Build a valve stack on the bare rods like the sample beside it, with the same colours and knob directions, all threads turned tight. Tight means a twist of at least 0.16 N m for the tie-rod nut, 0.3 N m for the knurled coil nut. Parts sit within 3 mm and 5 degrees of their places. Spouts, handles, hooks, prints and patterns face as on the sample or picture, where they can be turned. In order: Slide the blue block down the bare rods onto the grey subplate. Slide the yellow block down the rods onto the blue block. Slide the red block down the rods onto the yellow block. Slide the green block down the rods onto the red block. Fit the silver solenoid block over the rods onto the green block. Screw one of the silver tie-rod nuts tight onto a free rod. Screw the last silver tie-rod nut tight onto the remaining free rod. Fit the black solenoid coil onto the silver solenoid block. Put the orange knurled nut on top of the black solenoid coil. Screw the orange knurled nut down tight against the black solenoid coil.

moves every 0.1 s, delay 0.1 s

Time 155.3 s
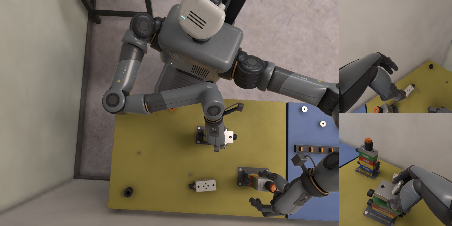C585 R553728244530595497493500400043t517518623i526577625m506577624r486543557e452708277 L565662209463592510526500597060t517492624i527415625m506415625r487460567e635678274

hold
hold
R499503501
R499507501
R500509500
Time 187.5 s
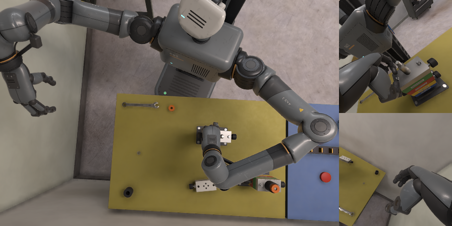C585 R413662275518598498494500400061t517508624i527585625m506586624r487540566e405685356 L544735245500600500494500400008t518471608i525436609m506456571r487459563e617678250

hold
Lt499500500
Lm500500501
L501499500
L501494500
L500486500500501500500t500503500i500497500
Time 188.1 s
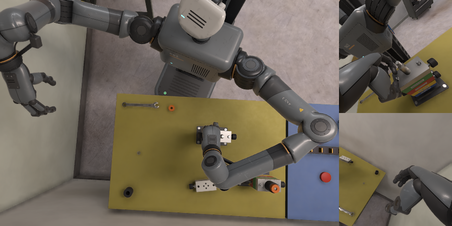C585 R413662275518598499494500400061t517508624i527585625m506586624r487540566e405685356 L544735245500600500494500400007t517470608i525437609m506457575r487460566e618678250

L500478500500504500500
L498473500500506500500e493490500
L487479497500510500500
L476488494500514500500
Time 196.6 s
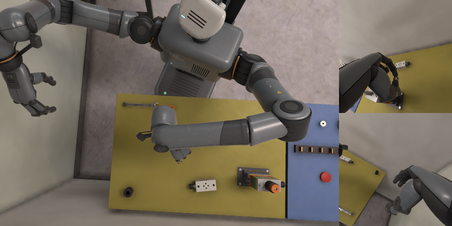C585 R413662275518598498494500400061t517508624i527585625m506586624r487540566e405686356 L509714233499600499445500584002t517468607i525443609m506455563r487458557e579647256

L513508502
hold
L501502500
Lt500495499i499506496r500499500
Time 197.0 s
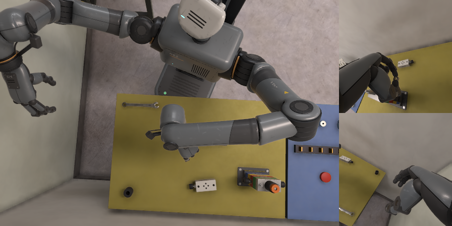C585 R413662275518598499494500400061t517508624i527585625m506586624r487540566e405686356 L514716234499600499445500584002t517468607i525443609m506455563r487458557e586648256

hold
L500500500 B499500501
B490500508
B475500521
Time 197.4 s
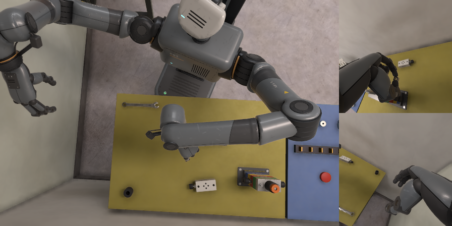C585 R413662275518598499494500400061t517508624i527585625m506586624r487540566e405686356 L514716234500600499445500584002t516468608i525443609m506455563r486457557e586648256

B462499535
L505497506 B457498540
R505497504 B461499535
B475499520
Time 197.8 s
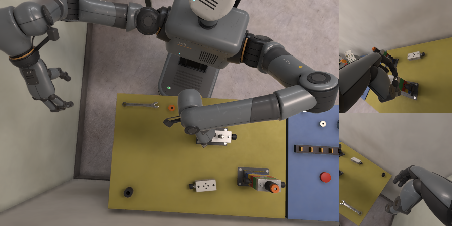C585 R427662280517598500504499400061t517508624i527585625m506586624r487540566e410686358 L532716249499600499437500578002t516468608i525443609m506455563r486457557e599648275

R494503495 L495502495
Le498497502
hold
hold
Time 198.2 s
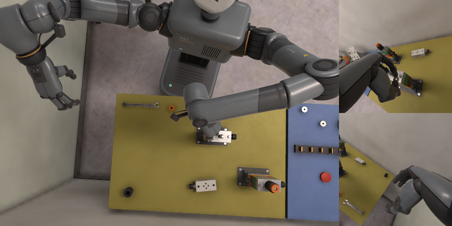C585 R429663279518598501506500400061t517508624i527585625m506586624r487540566e412686359 L534717251500600499435500576002t516468608i525443609m506455563r486457557e604648283

R504497505
hold
hold
hold
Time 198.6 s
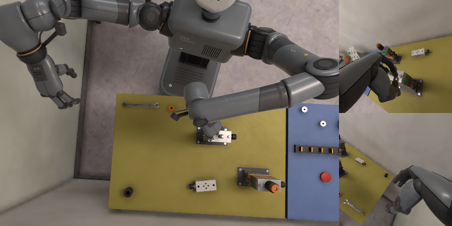C585 R429662281517598500506499400061t517508624i527585625m506586624r487540566e412686359 L535716252500600499435500576002t516468608i525443609m506455563r486457557e603647283

hold
hold
L503494501
L505488499500501500500
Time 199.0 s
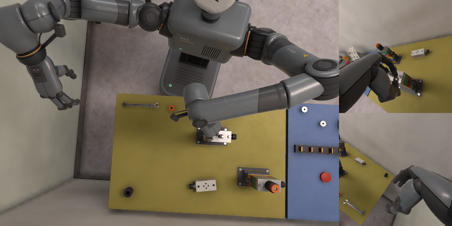C585 R429662281518598501506500400061t517508624i527585625m506586624r487540566e412686359 L535716252500600499435500576002t516468608i525443609m506455563r486457557e603647283

L514486496500503500500t502494498
L525488493500504500500
L535496492500504500500
L541505490500504500500
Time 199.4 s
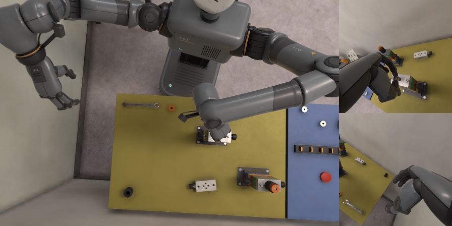C585 R429662280518598501506500400061t517508624i527585625m506586624r487540566e412686359 L543711249499600499439500579002t517468608i525443609m506455563r486457557e611649286

L541516489500504500500e539519512
L537524490500504499500
L528527494500504499500
L519528496500503500500
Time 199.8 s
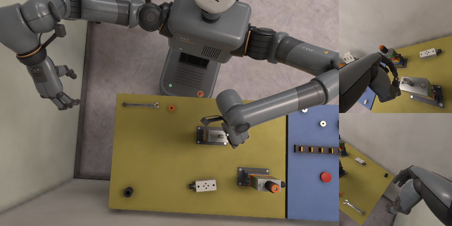C585 R429662280518598501506500400061t517508624i527585625m506586624r487540566e412686359 L560719245500600499444500583002t517468608i525443609m506455563r486457557e629657291

L510523497500502500500
L504516499
L501510500
L500505500
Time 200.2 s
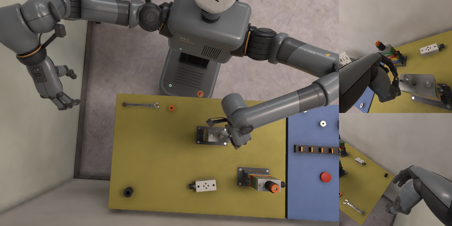C585 R429662280518598501506500400061t517508624i527585625m506586624r487540566e412686359 L564728244500600500446500584002t517468608i525443609m506455563r486457557e634662291

hold
hold
L500500500
L500502500
L500505499
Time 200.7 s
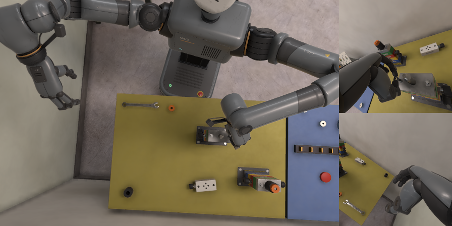C585 R429662280518598501506500400061t517508624i527585625m506586624r487540566e412686359 L564729244500600499446500584002t517468608i525443609m506455563r486457557e634662291

L501506498
L501505498
L500504499
L500504500
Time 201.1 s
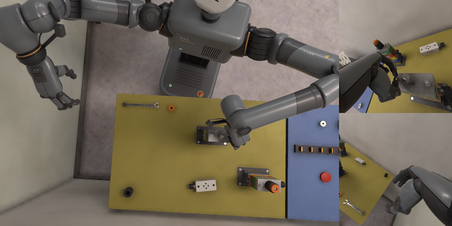C585 R429662280518598501506500400061t517508624i527585625m506586624r487540566e412686359 L564731243500600499446500584002t517468608i525443609m506455563r486457557e633663290

L500504501
L500504501
L500504500
L500504500
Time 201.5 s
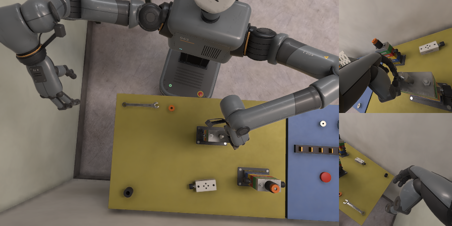C585 R429662280518598501506500400061t517508624i527585625m506586624r487540566e412686359 L564733244500600499446500584002t517468608i525443609m506455563r486457557e633663290

L500504500
L500503500
hold
hold
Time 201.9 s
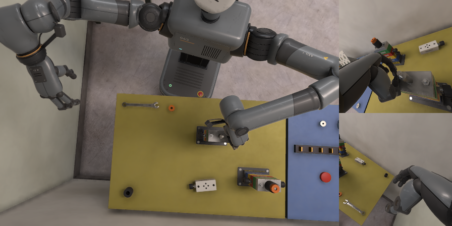C585 R429662280518598501506500400061t517508624i527585625m506586624r487540566e412686359 L564734243500600499446500584002t517468608i525443609m506455563r486457557e633663289

L500500500500509500500
L500500499500520500500
L499500499500529500500
L499500499500535500500
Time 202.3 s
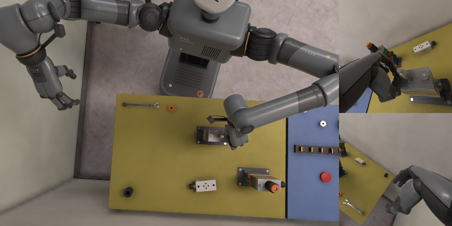C585 R429662280518598501506500400061t517508624i527585625m506586624r487540566e412686359 L564734243500600500464500593002t517468608i525443609m506455563r486457557e637666291

L499500499500532500500
L499500499500523500500t501496498i499504497
L499500499500512500500t500499499i500502499
Lt500501500i500499500
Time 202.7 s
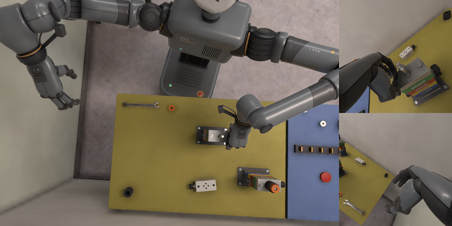C585 R429662280518598501506500400061t517508624i527585625m506586624r487540566e412686359 L563734243500600500504500600002t517468608i525443609m506455563r486457557e647675300

Lt500501500i500498500
L500500500500500500500t500502500i500497500
Lt500502500i500497500
Lt500503500i500497500
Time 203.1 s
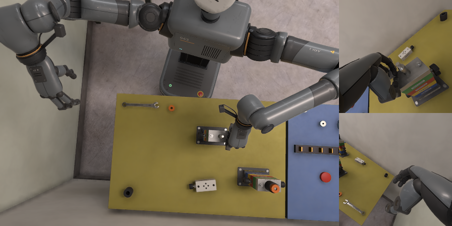C585 R429662280518598501506500400061t517508624i527585625m506586624r487540566e412686359 L563734243500600499506501600006t516471608i525441609m506455563r486457557e647676301

Lm500500501
L499500500t500499500i500497500m500501505r500501504
L493500497t501498500m500500506r500503506
L488500494m500500506r500502507e488486489
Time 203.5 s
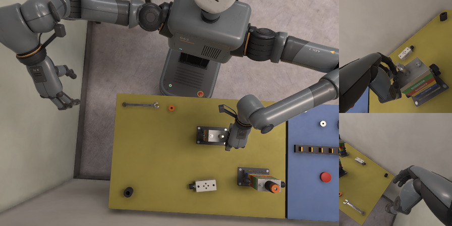C585 R429662280518598501506500400061t517508624i527585625m506586624r487540566e412686359 L563734242500600499506501600008t516472608i525438609m506456566r487458559e647675300

L495500495m500500506r500501505e495492496
L506499497m500501504r500500503
L514500498t500497499
L517501499
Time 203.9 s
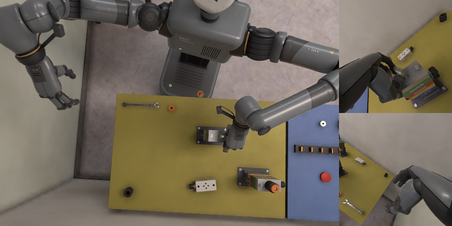C585 R429662281518598501506500400061t517508624i527585625m506586624r487540566e412686359 L563734242500600500506500600010t518474609i525437609m506456573r487460565e647674300

L517501507t499495498
L513501516
L501500513t500499500m500500501r500500501
L490500506t500501500
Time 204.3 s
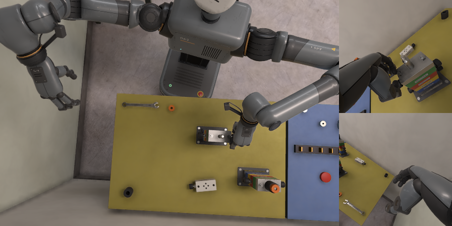C585 R429662280518598501506500400061t517508624i527585625m506586624r487540566e412686359 L568734245500600499505501600006t517469607i525436609m506456573r487460565e651680306

L485500503m500500501
R497501500 L480500502i500503500
R495501502 L479501494i500506499
R496500503 L484500485i500506499
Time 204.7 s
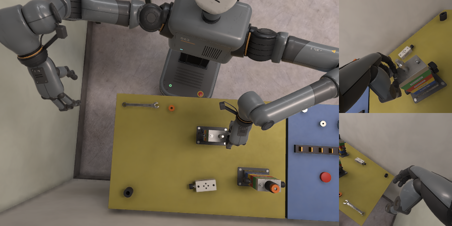C585 R429662280517598501506500400061t517508624i527585625m506586624r487540566e412686359 L562734245500600500505500600008t517470607i526435610m506456574r487460566e648676302

R501500501 L498500487i500502500
L511500494i500499500
R503499499 L516500498t500500501m500500501
L518501500
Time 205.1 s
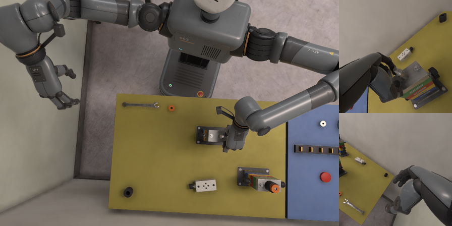C585 R429662281518598501506500400061t517508624i527585625m506586624r487540566e412686360 L561734241500600500506500600008t522472607i525438609m506456574r487460566e645673298

R503499498 L521501508500500500500
L518502515t494497499
L504501513t498499499
R498500502 L488499505t500500499
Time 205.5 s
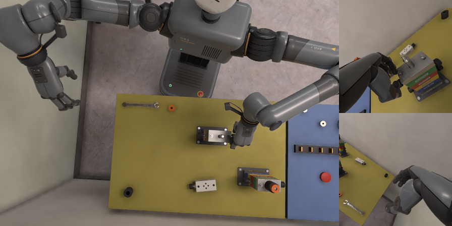C585 R430662280517598501506500400061t517508624i527585625m506586624r487540566e412686359 L569735246499600500505500600007t516470608i525437609m506456575r487460566e651680306

L482499502t501500500
R496502500 L479500501
R495502502 L478501494e483479482
R496500504 L483500485i500505498
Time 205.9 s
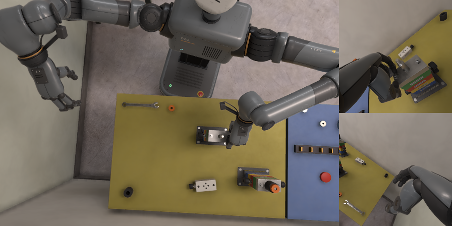C585 R429662280518598501506500400061t517508624i527585625m506586624r487540566e412686359 L561735244500600500505500600008t517470608i526436609m506456575r487460566e646674300

R500499502 L498499487i500502499
R503499498 L512501495
R504499498 L517500499i500499501
L518501499
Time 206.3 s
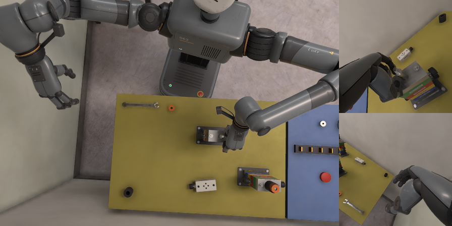C585 R428662281518598501506500400061t517508624i527585625m506586624r487540566e412686359 L562734242499600500506500600009t522472608i525437609m506456575r487460566e646674300

R503500499 L521501507
R504500497 L517501516t496497499
L503500513t499499500
R498500502 L489499505
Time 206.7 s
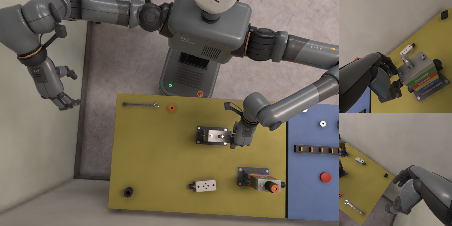C585 R430662280517598501506500400061t517508624i527585625m506586624r487540566e412686359 L568735246499600500505500600007t516470608i525437609m506456575r487460566e651681306

R496501501 L483500502t501500500
R496501500 L481502503
R495501502 L485502500i500504499
L495500495i499506498
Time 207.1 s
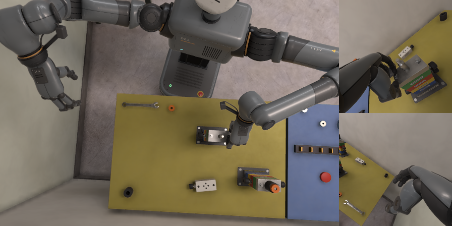C585 R429662280517598501506500400061t517508624i527585625m506586624r487540566e412686359 L563734245500600500505501600008t517470608i526434610m506456575r487460566e648676303

L503499493500501500500i500503499
R504498499 L505500495i500501500
R503500497 L503501497i500499500r500500501
hold
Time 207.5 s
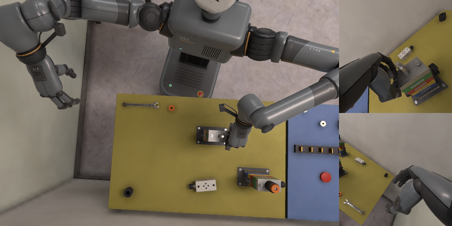C585 R429662281517598501506500400061t517508624i527585625m506586624r487540566e412686359 L563734243500600500506500600006t517470608i525438609m506456575r487460566e647675301

L499500501
hold
R501499501
hold
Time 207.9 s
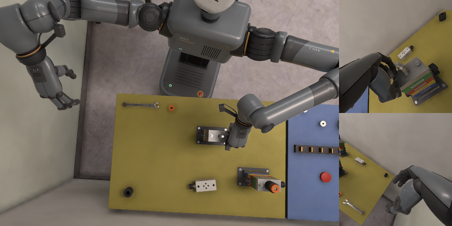C585 R429662280518598501506500400061t517508624i527585625m506586624r487540566e412686359 L563734243500600500506500600007t517470608i525437609m506456575r487460567e648676301

hold
L500499500
L501499500
L501500500
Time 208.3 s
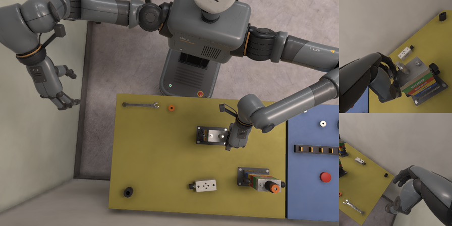C585 R429662280518598501506500400061t517508624i527585625m506586624r487540566e412686359 L563734243500600500506500600007t517470608i525437609m506456575r487460567e648676301

hold
hold
L492501496
L487502492
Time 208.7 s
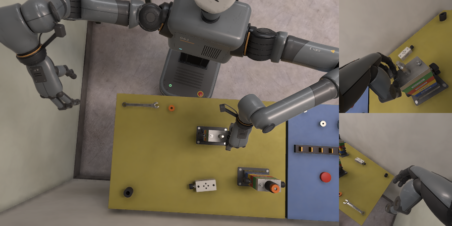C585 R429662280518598501506500400061t517508624i527585625m506586624r487540566e412686359 L563734243500600500506500600007t517470608i525437609m506456575r487460567e648676302

L495501494
L507500496
L514501497
L517501498t499496498
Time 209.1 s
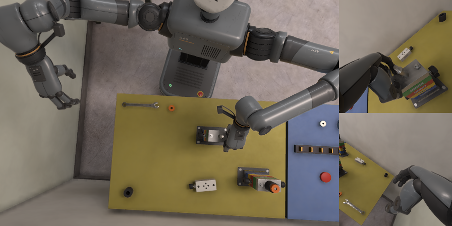C585 R429662281518598501506500400061t517508624i527585625m506586624r487540566e412686359 L562735242500600500506500600010t519473609i525437609m506456575r487460567e646674299

L517501506
L513501516t499496498
L502500514t499500500
L491499506t500501500
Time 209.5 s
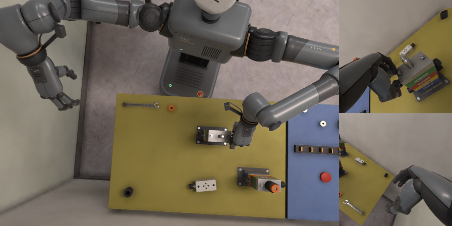C585 R429662280518598501506500400061t517508624i527585625m506586624r487540566e412686359 L568735246499600500506501600006t517469607i525437609m506456575r487460567e651681306

L485500502t500501501
L479500501
R494502502 L475500494i500502500e483477481
R492502504 L478500486
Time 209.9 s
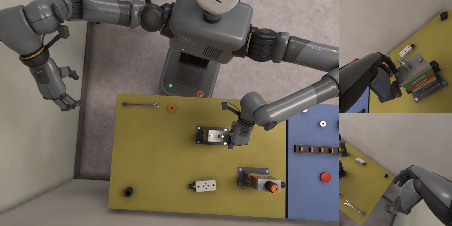C585 R431662280517599501506500400061t517508624i527585625m506586624r487540566e412686358 L564735245499600500505500600008t517470608i526434610m506456575r487460567e649677303

L495499487
R504499499 L512501495
R506498497 L519501498
R504499498 L520501500t497500500
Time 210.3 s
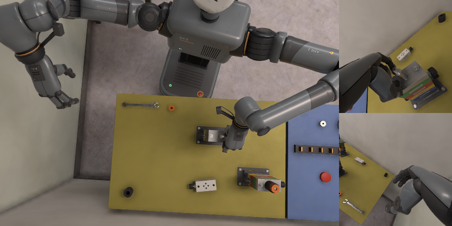C585 R428662281518598501506500400061t517508624i527585625m506586624r487540566e412685360 L561734241499600500507500600007t522471608i525437609m506456575r487460567e645673298

R502500498 L521502507500499499500t495500500
R504499497 L517501515t495497499
R502499499 L504500513t498499500
R498500502 L489499506t499499500
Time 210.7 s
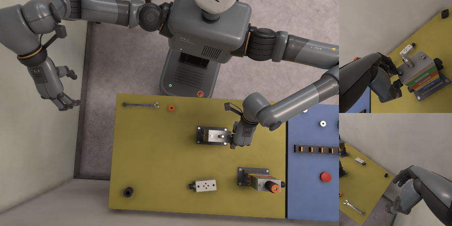C585 R430662280517598501506500400061t517508624i527585625m506586624r487540566e412686359 L569735246500600500505500600007t517471608i525437609m506456575r487460567e651680306

L482500502t501500500
R496501501 L479501501
L476502494i500500501
R491502503 L475501487501503499500
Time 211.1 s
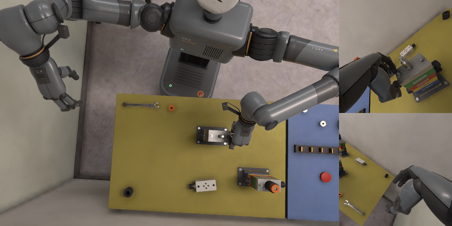C585 R431662280517599501507500400061t517508624i527585625m506586624r487540566e412686359 L565735245499600500504501600008t517470608i526435610m506456575r487460567e649676303

L491499488
R502499500 L510500495
R509498498 L521501499499499501500
R507499498 L521501501
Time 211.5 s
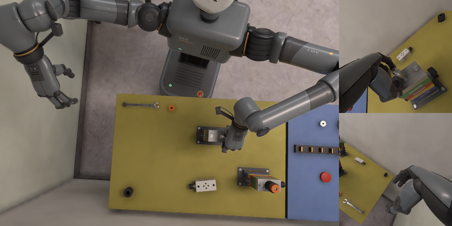C585 R428662281518598501506500400061t517508624i527585625m506586624r487540566e412686360 L561735241500600500507500600007t522470607i525436609m506456575r487460567e645673298

L522501509t494501500
R503499498 L522501515t491500500
L509500513t495500500
L492500505t498500500
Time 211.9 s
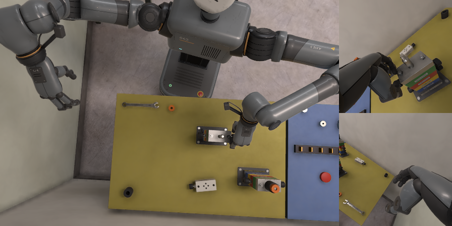C585 R430662280518598501506500400061t517508624i527585625m506586624r487540566e412686359 L569735246500600499505501600008t518471608i525437609m506456575r487460567e651681306

R495501502 L481500501
R494502502 L480500500501501500500
R495501502 L482500497
R491502503 L484500492500501500500i500498501
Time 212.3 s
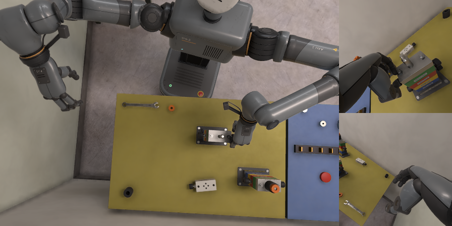C585 R432661280517599501507500400061t517508624i527585625m506586624r487540566e412686359 L568735245499600500503500600006t517471608i525439608m506456575r487460567e650678304

R488504502500501499500 L484499493500493499500i500496502e486482486
L485498497500483500500i500493503
L495499500500471499500i500498500
R505498498500499500500 L505500502500464499500i500500499
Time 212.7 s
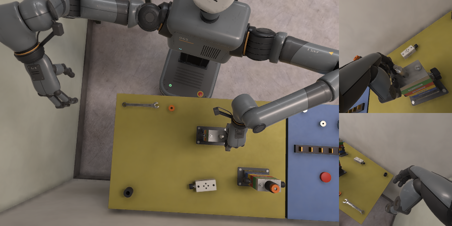C585 R427663282518598500505500400061t517508624i527585625m506586624r487540566e412685361 L561735243499600500486500599008t517471608i526436610m506456575r487460567e644671298

R508497496 L508500502500467500500
R504500496 L504500501500475500500i500501500e478484488
L500500501500486499500
R498500501
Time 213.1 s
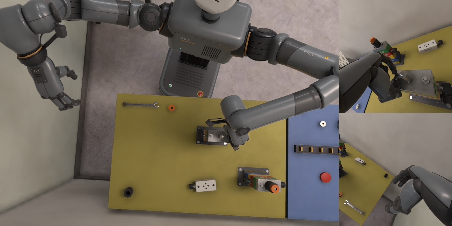C585 R430662280518598501506500400061t517508624i527585625m506586624r487540566e412686359 L564735244499600500445500584008t517471608i525436609m506456575r487460567e633662290

R499499502 L499500500500500500500
R501499502
hold
hold
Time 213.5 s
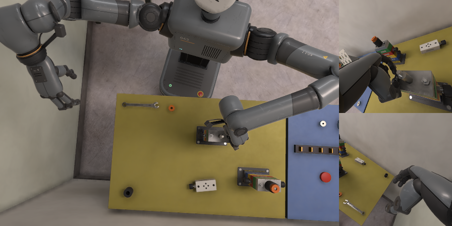C585 R429662280518598501506500400061t517508624i527585625m506586624r487540566e412686359 L564735244500600500444500583008t517471608i525437609m506456575r487460567e631661289

hold
L499500501
L499500501
L499500500
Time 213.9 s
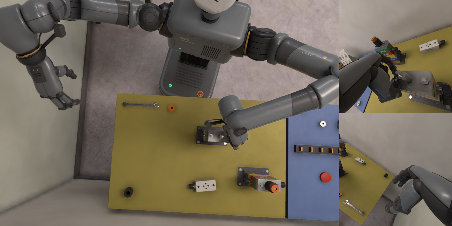C585 R429662280518598501506500400061t517508624i527585625m506586624r487540566e412686359 L563735244500600500444500583008t517471608i525437609m506456575r487460567e631661289

hold
hold
hold
L500500500500495500500
